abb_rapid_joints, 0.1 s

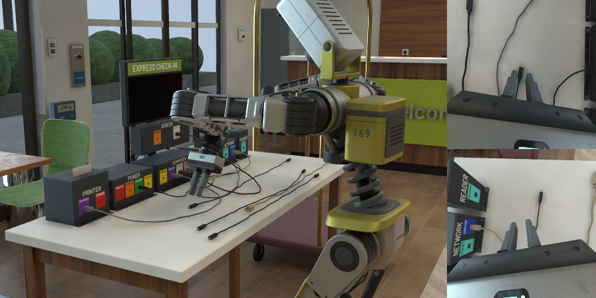R joints 105 53 -120 78 72 -74 93, 555 -457 113, 23 -44 -87, -89 -45 0, 19. L joints 93 21 -112 95 -98 97 -17, 434 165 48, 1 50 -87, 100 -2 0, 19. Torso joints 390. Base. Camera -656 1470 523, 59 -78 -20, -80 -60 0
T_ROB_R: MoveAbsJ [105.0,52.6,-119.6,77.9,72.1,-74.1,92.9], vmax, fine, tool0;
T_ROB_R: g_MoveTo 18.8;
T_ROB_L: MoveAbsJ [93.4,21.1,-112.2,95.0,-97.5,97.5,-17.3], vmax, fine, tool0;
T_ROB_L: g_MoveTo 18.8;
Set_torso [390.0];
Set_base [0.0,0.0,0.0];

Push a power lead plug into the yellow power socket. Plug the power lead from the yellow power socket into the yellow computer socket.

T_ROB_R: MoveAbsJ [103.2,54.1,-120.2,72.2,72.8,-74.0,94.6], vmax, fine, tool0;
T_ROB_L: MoveAbsJ [93.0,21.0,-112.3,94.5,-97.7,97.3,-17.1], vmax, fine, tool0;
Set_torso [389.1];
